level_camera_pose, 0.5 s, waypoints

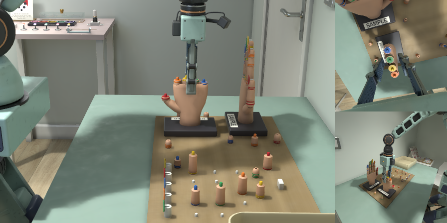R 62 402 1278, -1 100 0, 0 0 -100, 44. Base. Camera 546, 0 35 94, 100 0 0
R515600570499600500500500400044 B500500500

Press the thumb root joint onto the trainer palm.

R518587567499600500501500400034
